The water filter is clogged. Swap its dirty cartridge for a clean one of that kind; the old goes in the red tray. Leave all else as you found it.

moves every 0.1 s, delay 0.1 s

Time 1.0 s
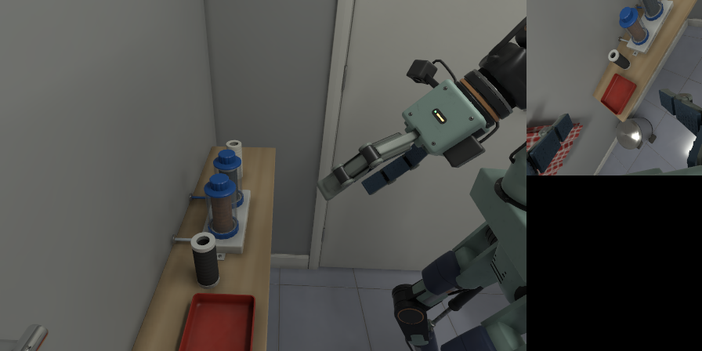C533 R529563344435575513562543566138e635468383

hold
B505500500
B518500500
B533500500
B539500500
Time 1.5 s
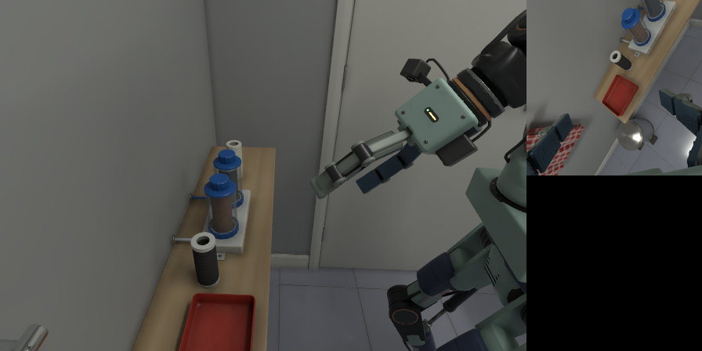C533 R527563344434574513562543566138e632468384

B534500500
B519500500
hold
hold
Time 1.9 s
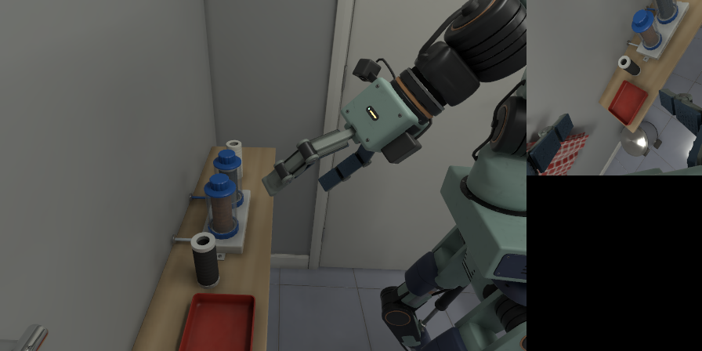C533 R512564347435575513562543566138e618468386

hold
hold
hold
hold
hold
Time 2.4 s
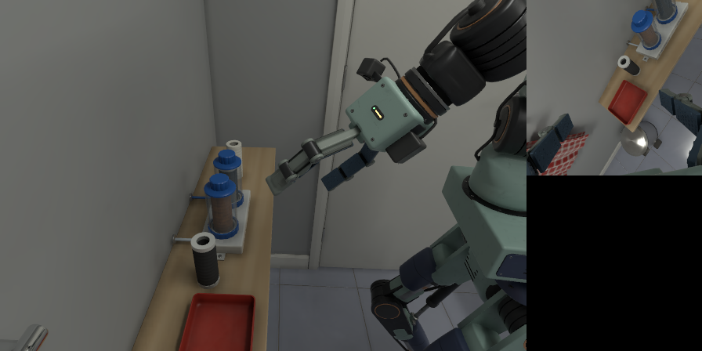C533 R513563346435575513562543566138e619468386

R499500501499502500500
R496498504498505500500
R493497507496509500500
R490497511493513500500
R486496514491518501500
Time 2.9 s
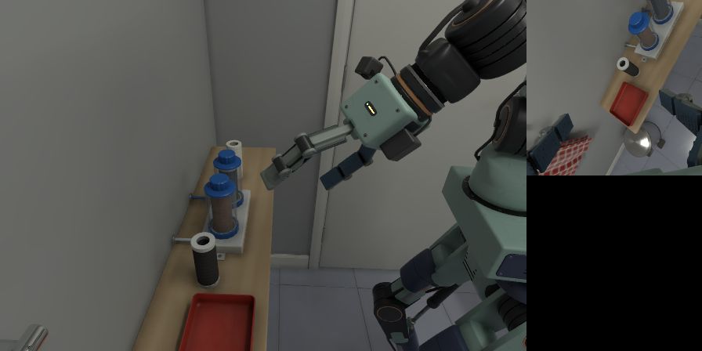C533 R512563347435575514565544562138e618468384

R484495517489522501500
R482495518487525502500
R481495521485528502500
R479497523484530502500e485502488
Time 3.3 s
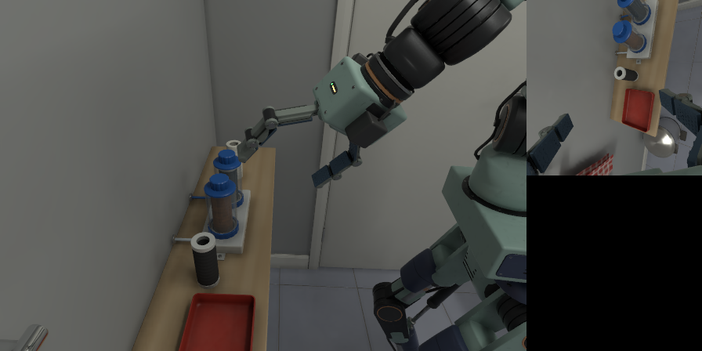C533 R505561355440577522580553528138e615468379

R478498525483533503500e481503490
R477500528481536503500e477504492
R477501527480536503500e476505494
R477502528480536503500e474506497
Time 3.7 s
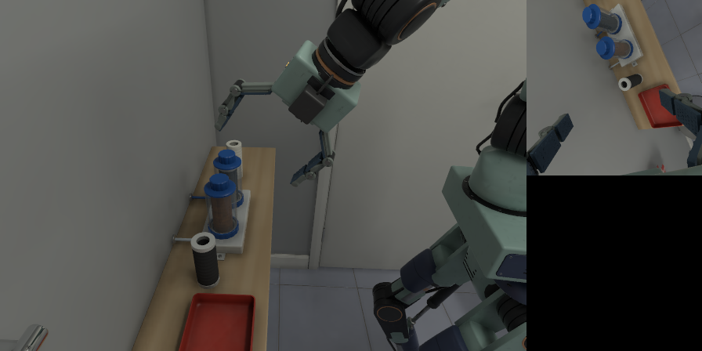C533 R497560364449581528580557481138e607470375

R477503528479537504500e473507500
R477505528479537504500e473507504
R478505528480536503500e473508507
R479505528480534503500e474509511
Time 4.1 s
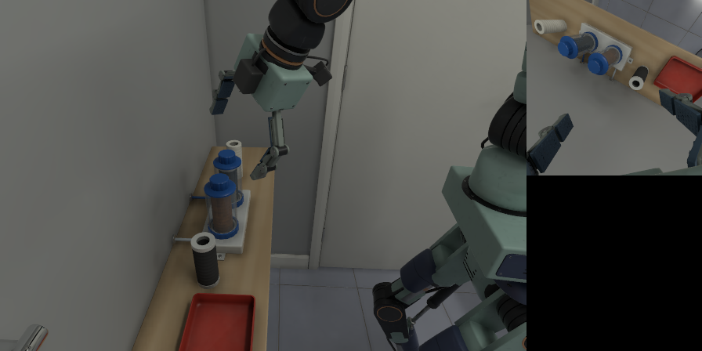C533 R486562377462589527545543422138e595472375

R480504527480533503500e477509514
R481503527482530503500e479508515
R483503525483528503500e481507516
R485502523484525503500e484507517
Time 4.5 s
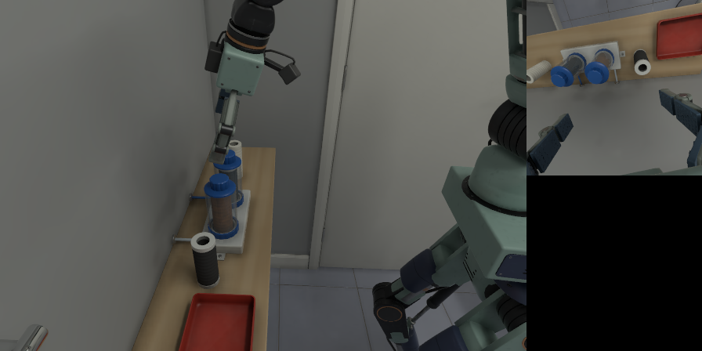C533 R479563388469593518503520402138e584476380

R487501521486522502500e487507516
R489500518489517502500e489506514
R491500514491514501500e492505512
R494500511493510501500
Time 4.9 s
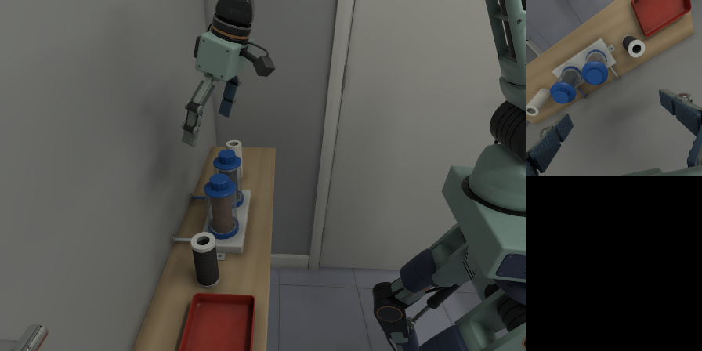C533 R472564398471595507465496406138e578479387

R496500507496506501500
hold
hold
R500505500499502497460
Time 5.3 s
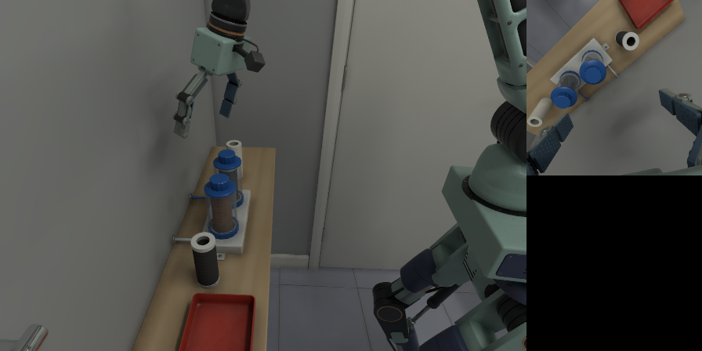C533 R470564401471596503455489411138e576481389

R501512500498505494460
R501519500498507490460
R501522500498508488460
R500524500497509487468
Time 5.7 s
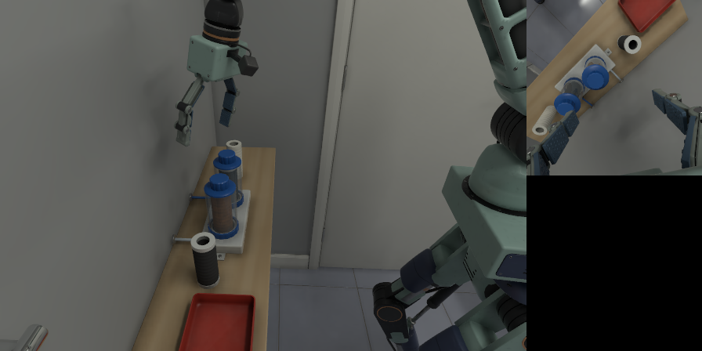C533 R470569401479598503448492415116e571484389

R501523500497509488500
R501517500498507490500
R501511500498504494500
R500506500499502497500
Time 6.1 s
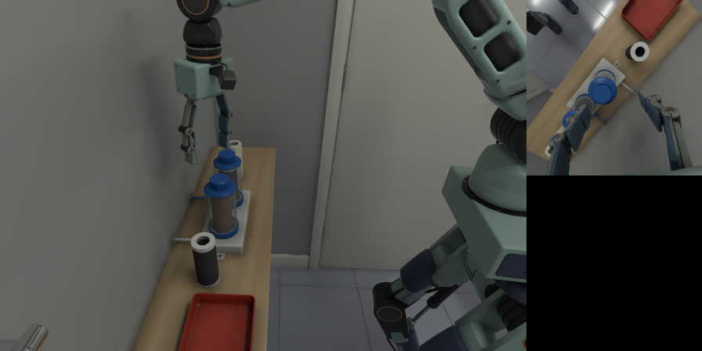C533 R471578401497600501437499422084e559494390

hold
hold
hold
R501501502500504500500
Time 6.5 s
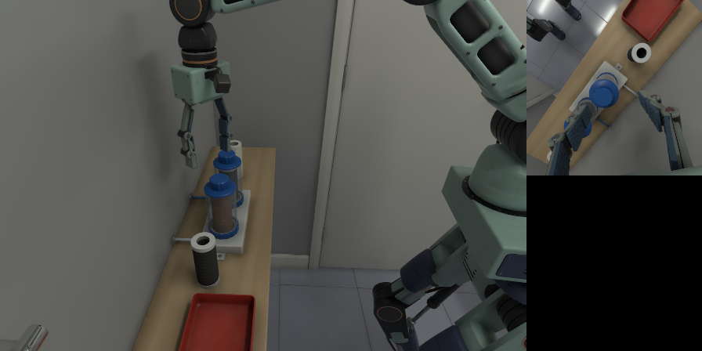C533 R471579401500600500436500423084e557496390

R502502504500508500500
R504504506500511500500
R505505508500514500500
R505507510500516500500
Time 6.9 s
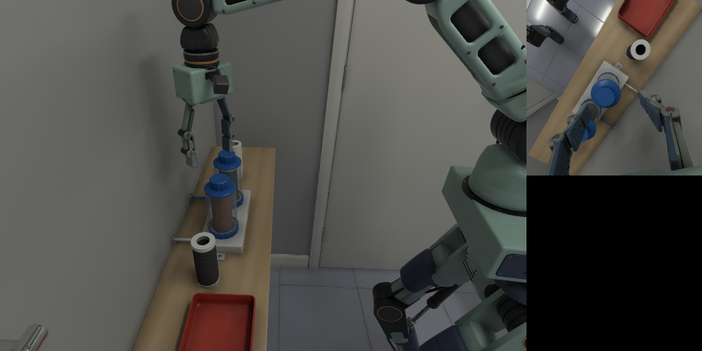C533 R471580403500600500428500430084e558496390

R504508509500516500492
R504515508500514500500
R503523507500512500479
R503532504500507500500
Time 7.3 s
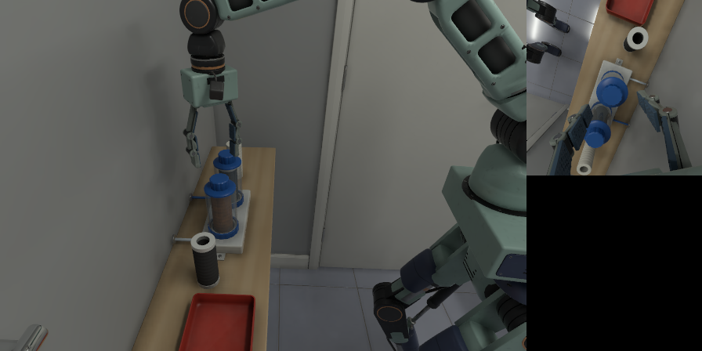C533 R473584407500600500414500448076e558495390

R501534501500503500489
R500528500
R499519500500502500500
R500509500500513501500
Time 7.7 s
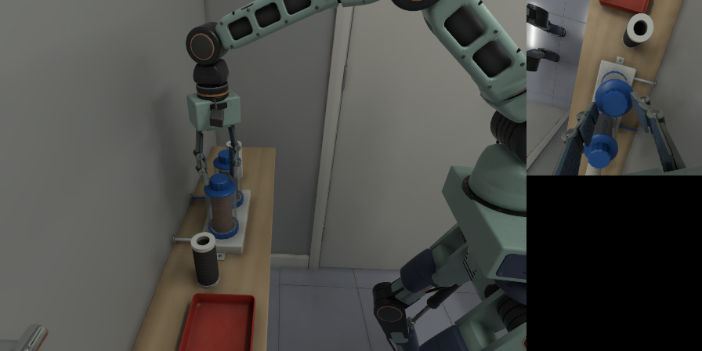C533 R474598408500600500411500455058e555498391

R501503500500527500500
R500500500500541500500
R499500500500549500500
R500500500499553500500
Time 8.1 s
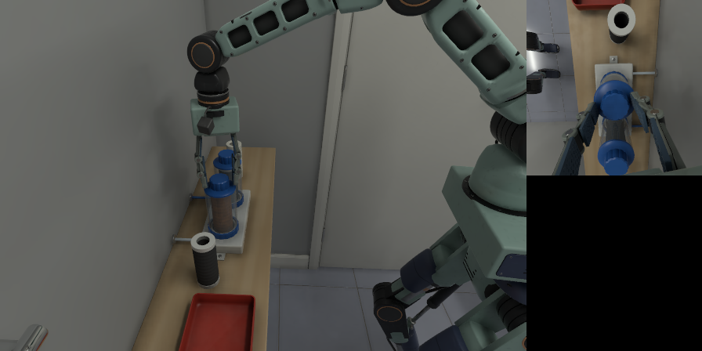C533 R474600408500600500400500490058e554499388

R500500500499554500500
R500500500500554500500
R500500499500554500500
R500500499500554500500
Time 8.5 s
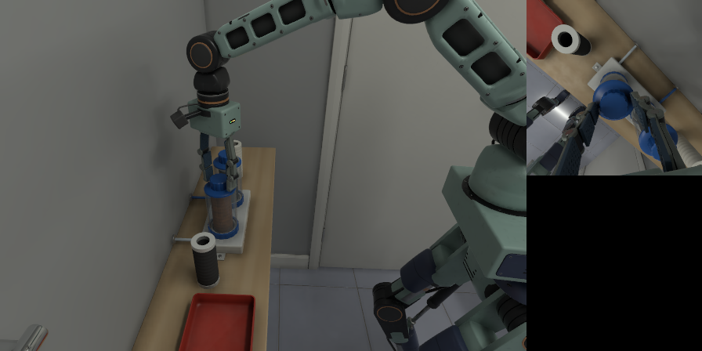C533 R474600408500600500417500556058e553500383

R500500501499553500500
R500500500499543500500
R500500500500532500500
R500500500500518499500
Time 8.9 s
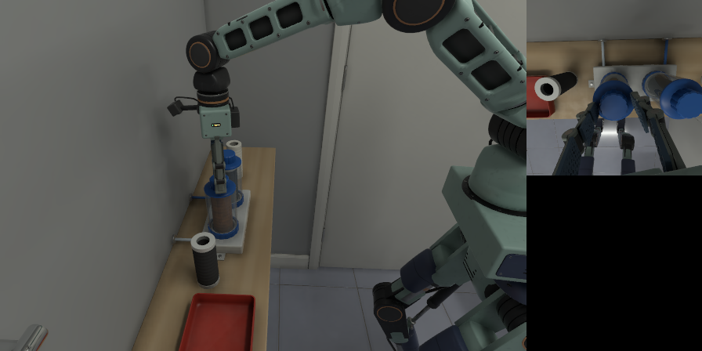C533 R474600408500600500482500598058e552502378

hold
hold
R500500500500499500460
R500500500500499500460
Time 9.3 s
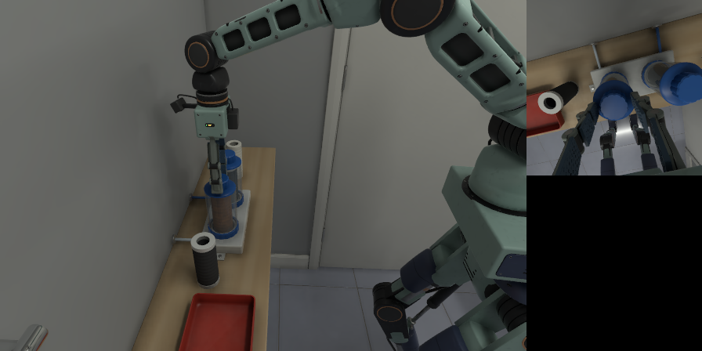C533 R474600408501600500504500600058e551503377

R500500500501500500460
R500500500500500500460
R500500500500500500490
R500500500500500500490
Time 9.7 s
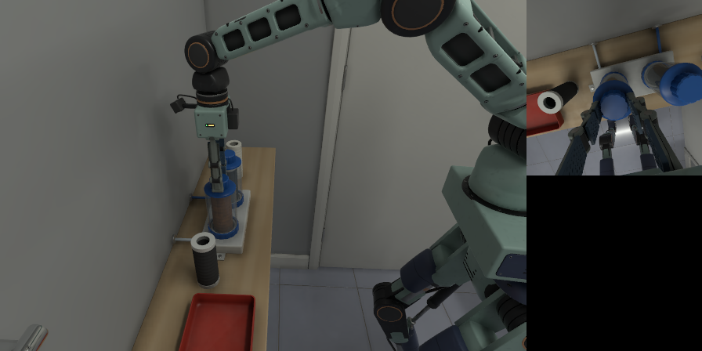C533 R474600408501600500503500600045e551503377

R500500500500500500490
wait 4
R500500500500486501500
R500499500500471501500
R500499500501457500500
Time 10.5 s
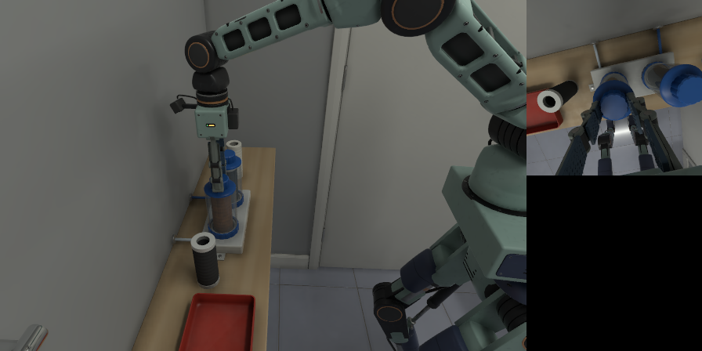C533 R474600408500600500496500600045e552502377

R500498500501448500500
R500498500501446500500
R500498500501445501500
R500497500501445501500
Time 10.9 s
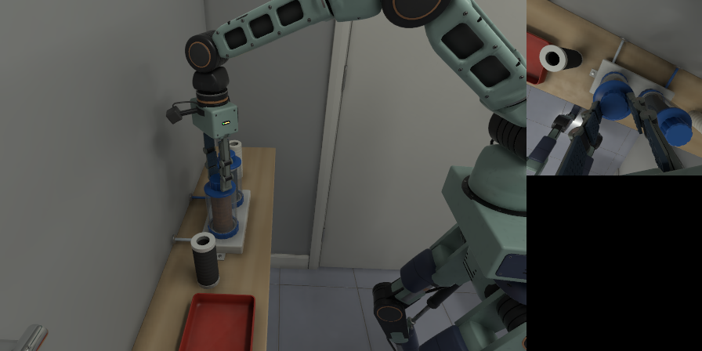C533 R474600408501600500432501573045e553501382

R500497500501444501500
R501497500501445501500
R501497500500445501500
R501497500500445501500
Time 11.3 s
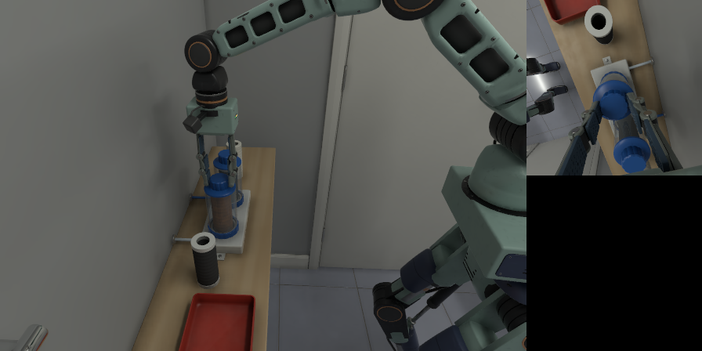C533 R474600408501600500400501510045e554500387

R501497500500445501500
R501497500500445501500
R501497500500445501500
R501497500500445501500
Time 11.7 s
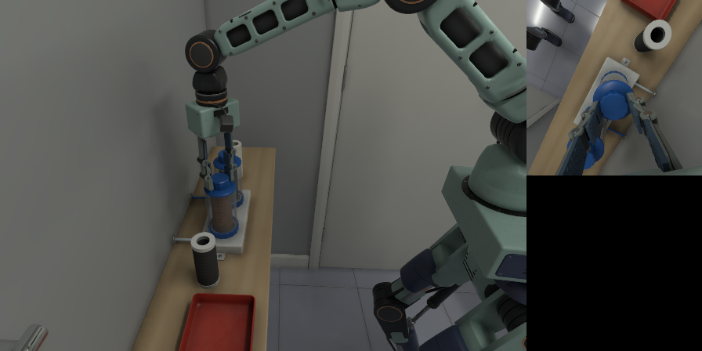C533 R474600408501600501432501427045e555499393

R501497500500445501500
R501497500500444500500
R501497500500444500500
R501497500500445500500
